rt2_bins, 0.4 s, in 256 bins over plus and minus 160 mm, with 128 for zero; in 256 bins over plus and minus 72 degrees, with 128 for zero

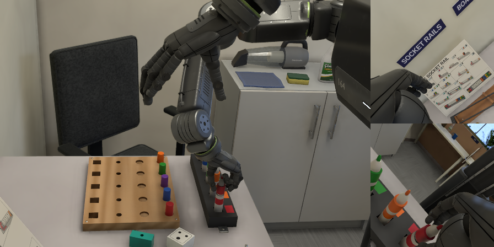R 364 -80 102, 0 1 -100, -98 -18 0, 27, tips 13 19 104, 20 60 106, 5 59 105, -8 34 55, -18 33 50. L 529 266 486, 0 0 -100, -100 0 0, 81, tips 13 10 103, 18 -89 104, 3 -90 105, -11 -90 102, -24 -88 86. Base. Camera 621 836 720, -15 -89 -43, -99 13 7

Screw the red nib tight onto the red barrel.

0 129 128 128 129 128 201 193 128 132 128 128 123 128 128 125 128 128 128 128 128 128 128 128 128 128 128 128 128 0 128 128 128 128 128 128 128 128 128 128 128 128 128 128 128 128 128 128
